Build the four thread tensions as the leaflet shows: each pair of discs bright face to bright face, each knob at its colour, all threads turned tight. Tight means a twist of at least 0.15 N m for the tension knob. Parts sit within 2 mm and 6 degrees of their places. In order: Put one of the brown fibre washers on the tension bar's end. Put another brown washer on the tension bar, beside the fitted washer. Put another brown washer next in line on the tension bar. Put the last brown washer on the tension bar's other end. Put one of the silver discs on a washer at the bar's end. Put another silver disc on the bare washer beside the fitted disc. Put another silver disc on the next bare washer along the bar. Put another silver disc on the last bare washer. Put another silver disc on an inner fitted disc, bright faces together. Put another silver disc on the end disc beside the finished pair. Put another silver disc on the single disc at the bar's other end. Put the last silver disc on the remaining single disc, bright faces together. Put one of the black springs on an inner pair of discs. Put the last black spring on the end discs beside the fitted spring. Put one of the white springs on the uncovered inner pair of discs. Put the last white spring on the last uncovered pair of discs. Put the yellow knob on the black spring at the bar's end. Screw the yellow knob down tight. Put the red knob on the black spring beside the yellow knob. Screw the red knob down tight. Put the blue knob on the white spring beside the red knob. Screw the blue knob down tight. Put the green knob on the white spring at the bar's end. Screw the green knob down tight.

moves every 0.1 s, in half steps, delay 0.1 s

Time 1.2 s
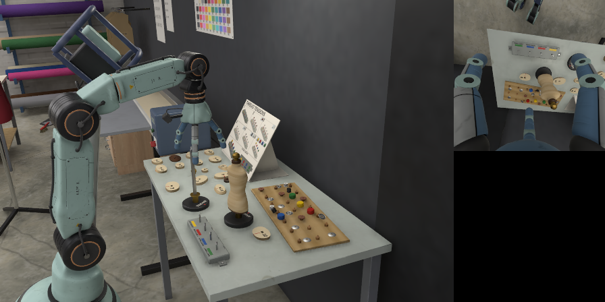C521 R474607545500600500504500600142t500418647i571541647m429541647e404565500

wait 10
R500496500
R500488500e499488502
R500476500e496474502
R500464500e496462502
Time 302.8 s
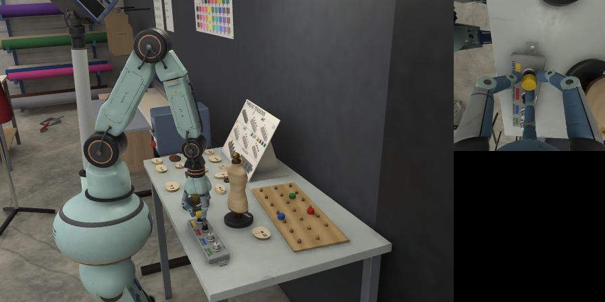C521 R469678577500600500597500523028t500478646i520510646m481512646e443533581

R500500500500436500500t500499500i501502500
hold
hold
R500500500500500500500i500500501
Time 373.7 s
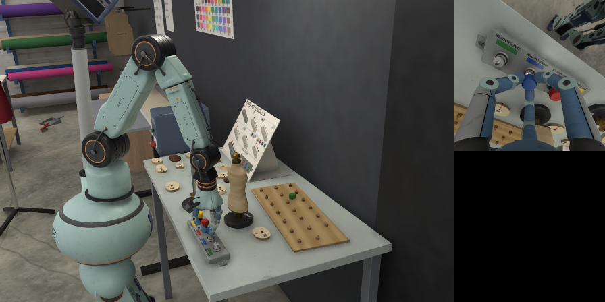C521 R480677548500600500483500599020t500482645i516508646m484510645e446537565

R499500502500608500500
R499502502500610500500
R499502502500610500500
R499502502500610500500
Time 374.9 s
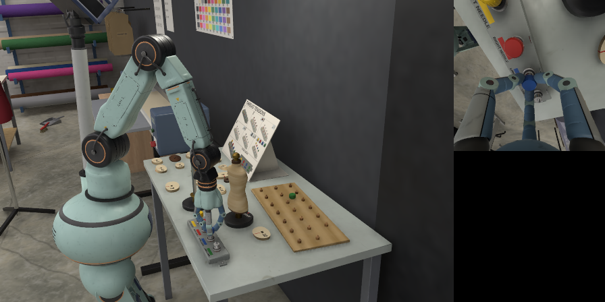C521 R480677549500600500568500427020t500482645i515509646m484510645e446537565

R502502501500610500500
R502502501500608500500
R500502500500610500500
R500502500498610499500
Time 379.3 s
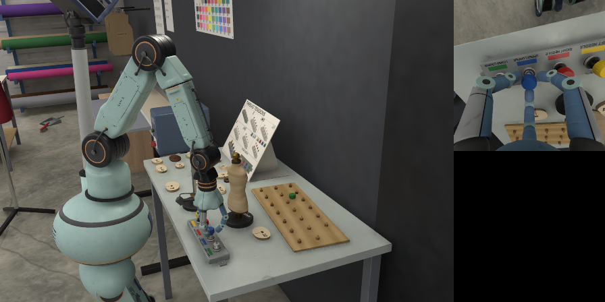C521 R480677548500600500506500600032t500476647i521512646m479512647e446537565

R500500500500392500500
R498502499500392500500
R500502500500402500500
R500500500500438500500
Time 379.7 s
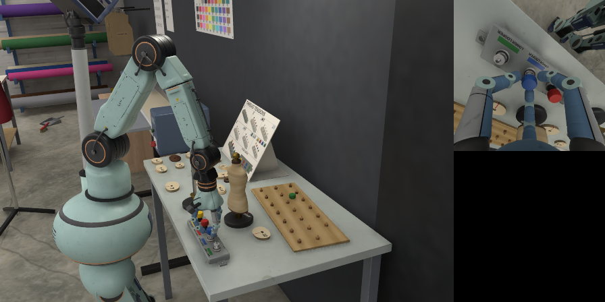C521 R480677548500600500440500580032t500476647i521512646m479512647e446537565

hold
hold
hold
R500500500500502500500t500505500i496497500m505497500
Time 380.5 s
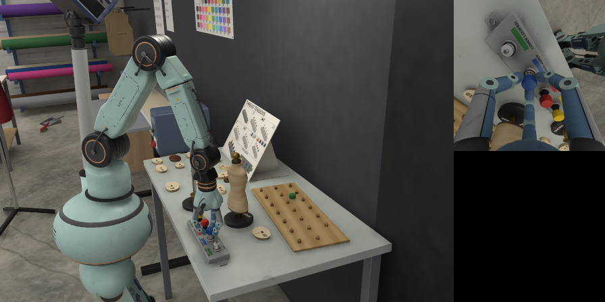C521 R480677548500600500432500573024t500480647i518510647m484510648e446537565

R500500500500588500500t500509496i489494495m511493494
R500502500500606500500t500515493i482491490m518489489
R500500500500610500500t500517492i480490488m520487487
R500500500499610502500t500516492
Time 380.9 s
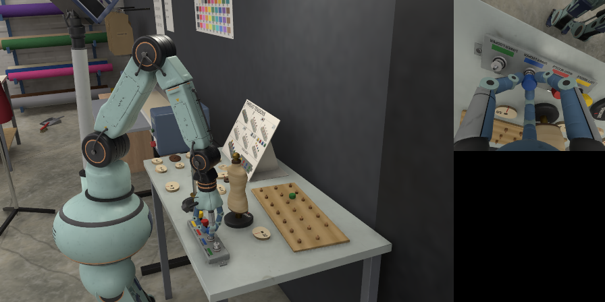C521 R480678548500600500507500600020t500482646i516508646m485510647e446537565

R500500500499610502500
R500500500500610500500m519487488
R500500500500608500500
R500498500500608500500
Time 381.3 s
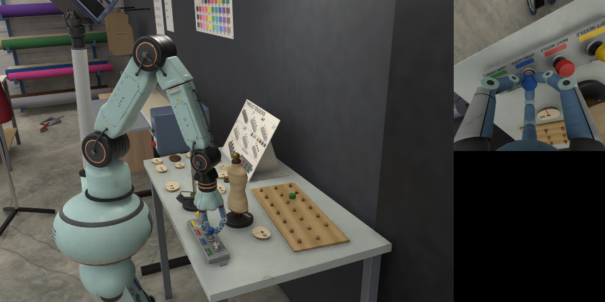C521 R480678548500600500577500563020t500482646i516508646m485509646e447537565

R500500500500608500500
R500500500500610500500
R499498502500608500500
R499500502500606500500
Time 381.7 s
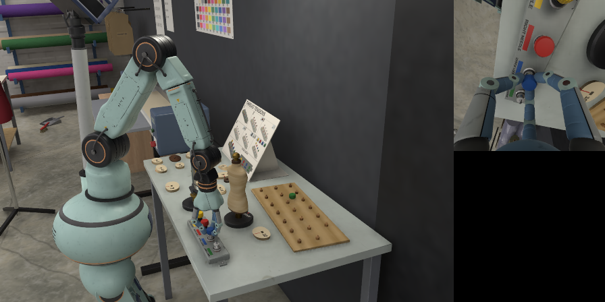C521 R480678548500600500599500487020t500482646i516509646m485509646e446537565

R500500500500610500500
R500498500500608500500
R500500500498610499500
R500500500498608499500
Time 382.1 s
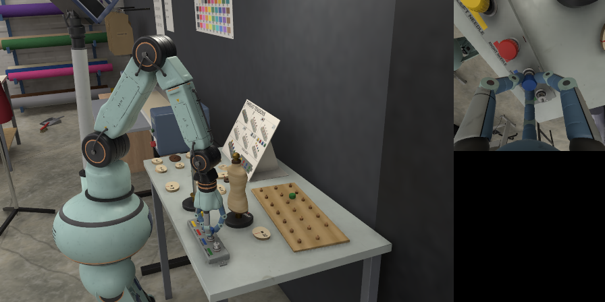C521 R480678548500600500566500425020t500482646i516508646m485509646e446537565

R500498500500608500500
R500500500500608500500
R500500500500608500500
R500498500500608500500i480491489m518486488
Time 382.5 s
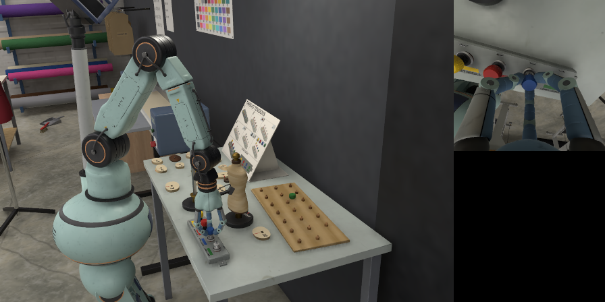C521 R480678548500600500480500402020t500482646i516509646m485509646e446537564

R500500500500608500500
R500500500498608499500
R500498500498608499500
R500500500500606500500
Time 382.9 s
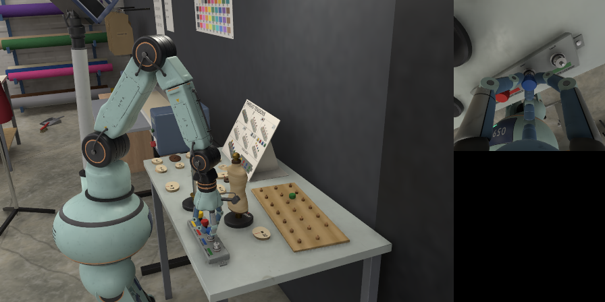C521 R480678548500600500415500447020t500482646i516509646m485509646e446537565

R500500500500606500500
R500498500500608500500
R500500500500602500500
R500500500500562500500
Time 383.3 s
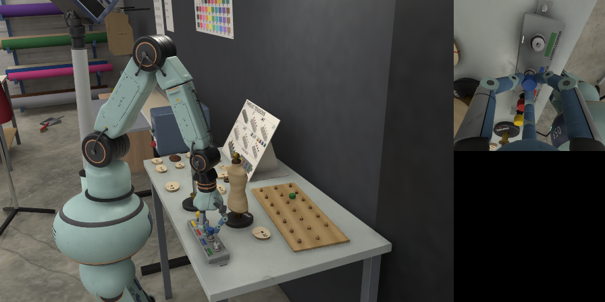C521 R480678548500600500401500513020t500482646i516509646m484509646e446537564

R500498500500522500500
hold
hold
R500500500499498502500t500512494i486493492m515490491
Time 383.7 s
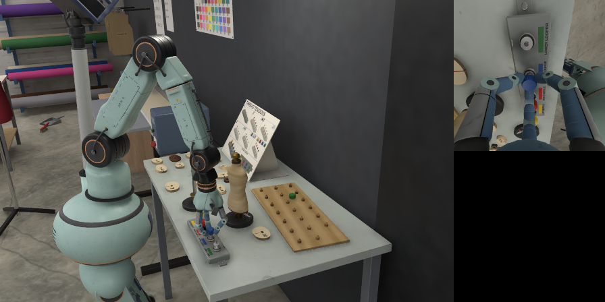C521 R480678548500600500403500523020t500482646i516509646m484509646e446537564

R500500500499496502500t500504499i495497498m505496498
R500498500500492500500t500499500i501500500m499500500
R500500500500482500500t500497500i503501500m498501500
R500500500500446500500t500496500i503502500m497502500
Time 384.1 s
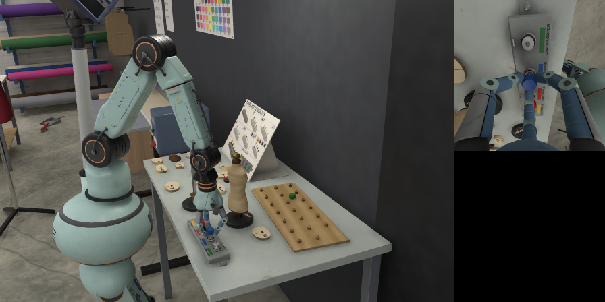C521 R480678548500600500401500516024t500480647i517510646m482509647e446537565

R500500500500412500500
R500500500500394500500t500499500
R500500500500392500500m499501500
R500500500500392500500i501500500
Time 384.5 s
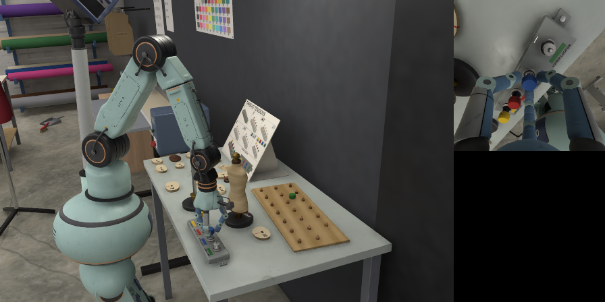C521 R480678548500600499422500438030t500477647i519512646m480511647e446537565

R500500500502392501500t500499500
R500500500502394501500
R500500500501394498500
R500500500501392498500
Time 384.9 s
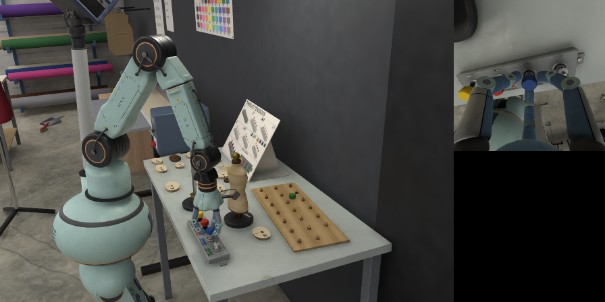C521 R480678548500600500480500402031t500476647i520511646m480512647e446537565

R500500500500390500500
R500500500500392500500
R500500500500392500500
R500500500500392500500
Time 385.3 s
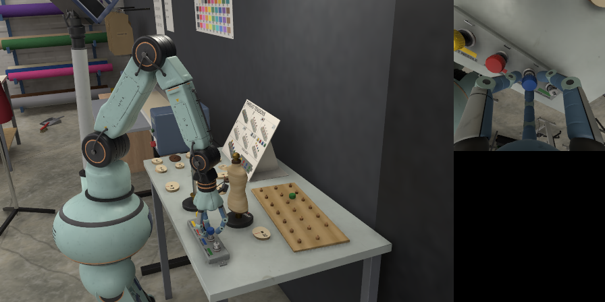C521 R480678548501600500566500425031t500476647i520511646m480512647e446537565

R500500500500392500500
R500500500499394502500
R500500500499394502500
R500500500502392501500
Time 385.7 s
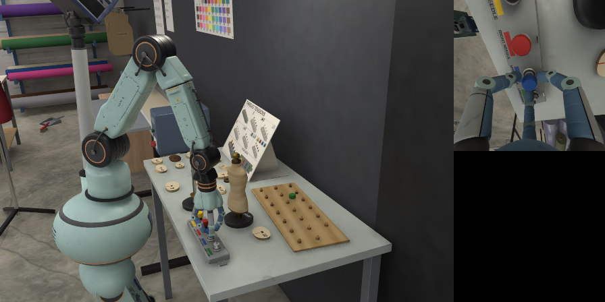C521 R480678548500600500599500486031t500476647i520511646m480512647e446537565

R500500500502392501500
R500500500500392500500
R500500500500390500500
R500500500500392500500
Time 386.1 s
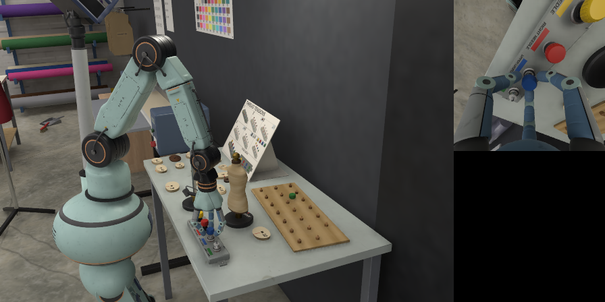C521 R480678548500600500572500570031t500476647i520511646m480512647e446537565

R500500500500392500500
R500500500500392500500
R500500500500392500500
R500500500500394500500
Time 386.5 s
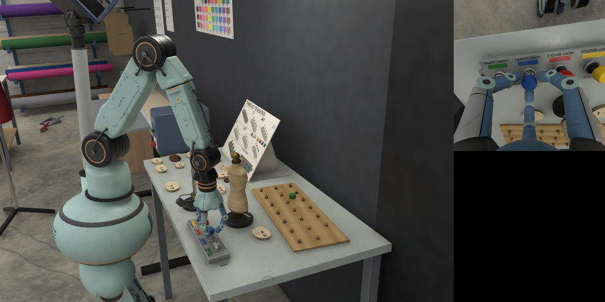C521 R480678548500600500499500600031t500476647i520511646m480512647e446537565

R500500500500392500500
R500500500500392500500
R500500500500398500500
R500500500500436500500
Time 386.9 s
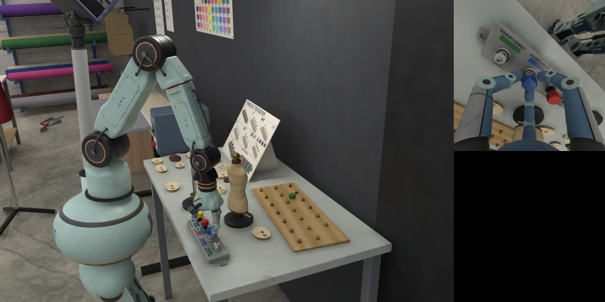C521 R480678548500600500431500572031t500476647i520511646m480512647e446537565

hold
R500500500500498500500
hold
Rt500505500i496498500m505497499
R500500500500502500500
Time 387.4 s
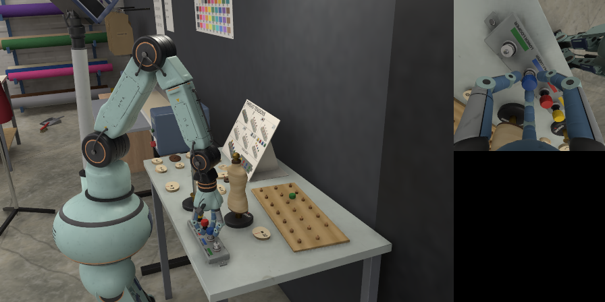C521 R480678548500600500428500570029t500477647i520511646m481511647e446537565

R500500500500504500500t500505500i496498500m505497500
R500500500500508500500t500505500i496498500m501500500
R500500500500518500500t500504499i495497498m505497498
R500500500500554500500t500509495i488493493m513492493
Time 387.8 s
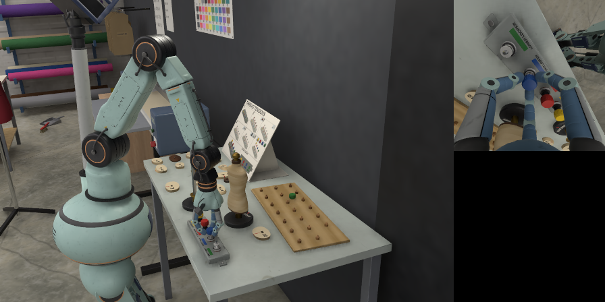C521 R480678548500600500438500578022t500481647i517509647m484510647e446537565

R500502500500588500500t500511494i485492491m515490491
R500500500500604500500t500512494i485492492m515490491
R500500500500606500500t500513494i483492491m516490490
R500500500500606500500t500514493i481491490m518489489
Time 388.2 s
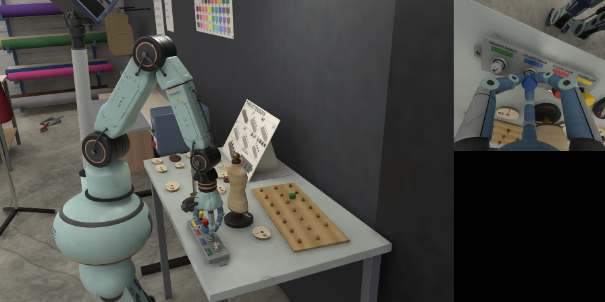C521 R480678548500600500499500600020t500482646i516509646m485509646e447537565

R500498500500610500500t500515493i481490489m519488489
R500500500500610500500
R500500500500610500500
R500498500500606500500
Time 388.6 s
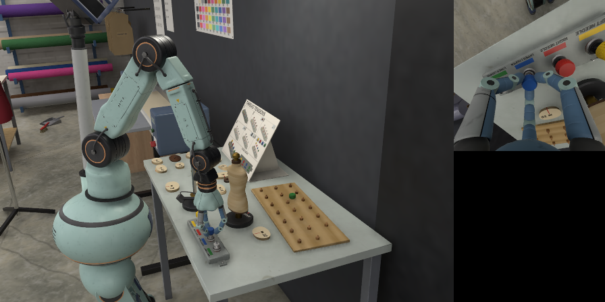C521 R480678548500600500579500561020t500482646i516509646m485509646e447537564

R500498500500608500500
R500500500500608500500
R500500500500608500500
R500498500500606500500
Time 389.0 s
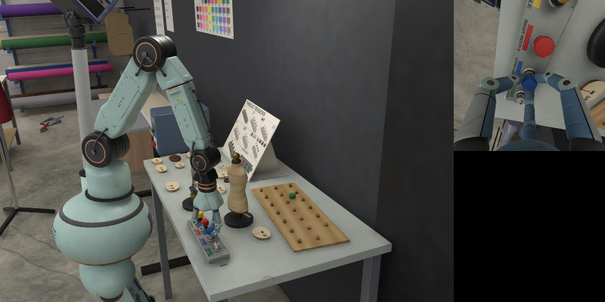C521 R480678548500600500599500485020t500482646i516509646m485509646e447537564

R500500500500606500500
R500500500500608500500
R500498500500608500500t500515492i480491489m518488488
R500500500500608500500
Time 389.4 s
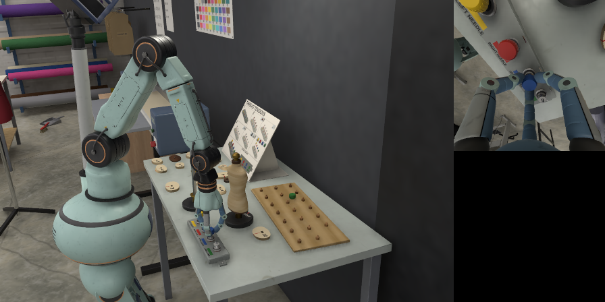C521 R480678548500600500565500424020t500482646i516509646m485509646e447537564

R500500500500606500500
R500498500500606500500
R500498500500608500500
R500500500500606500500
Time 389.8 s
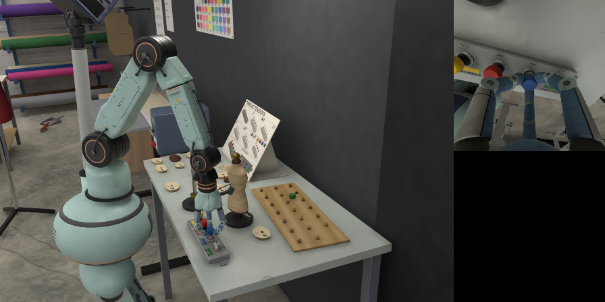C521 R480678548500600501480501402020t500482646i516509646m484509646e447537564

R500500500498608499500
R500498500498608499500
R500498500500606500500
R500500500500608500500
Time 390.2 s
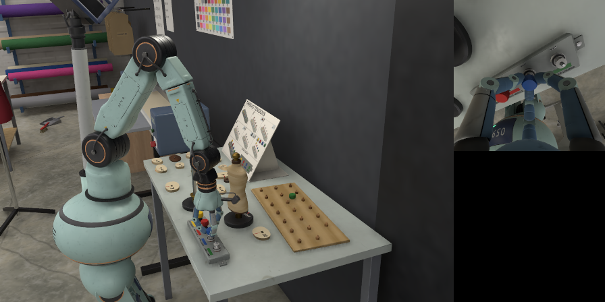C521 R480678548500600500415500447020t500482646i516509646m484509646e447537564

R500498500500608500500
R500498500500606500500
R500500500500598500500
R500498500500564500500
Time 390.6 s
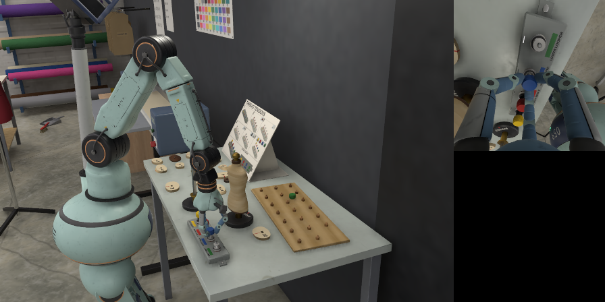C521 R480678548500600500401500512020t500482646i516509646m484509646e447537564

R500498500500522500500
Rt500512494i484492491m516489491
Rt500510496i486494494m513491493
hold
Ri486494493
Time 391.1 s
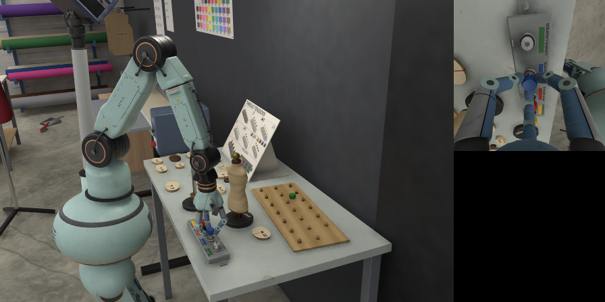C521 R480678548500600500402500522021t500482646i516509646m484509646e447537564

Rt500505498i493497497m507495497
R500500500500498500500t500500499i500500499m501500500
R500500500500494500500t500498500i502501500m498501500
R500500500500490500500t500497500i503502500m497502500
R500500500500466500500i502501500
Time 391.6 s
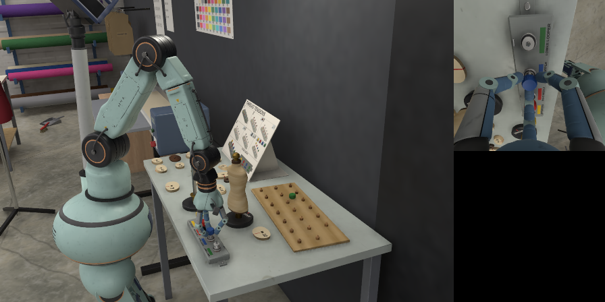C521 R480678548500600500401500514027t500479646i518511646m481510647e446537564

R500500500500426500500
R500500500500402500500t500499500m499501500
R500500500500394500500t500499500i501501500m499501500
R500500500500394500500t500499500
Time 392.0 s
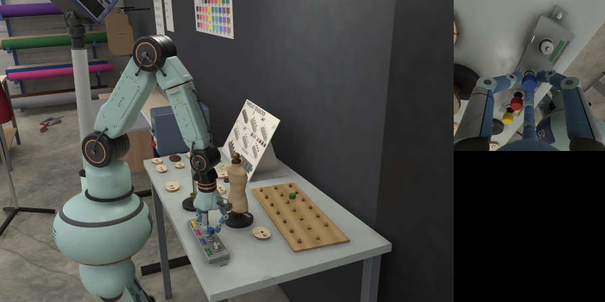C521 R480678548500600500416500445030t500477646i520512646m480512647e446537564

R500500500500394500500t500499500
R500500500500392500500i501500500
R500500500500392500500
R500500500500392500500
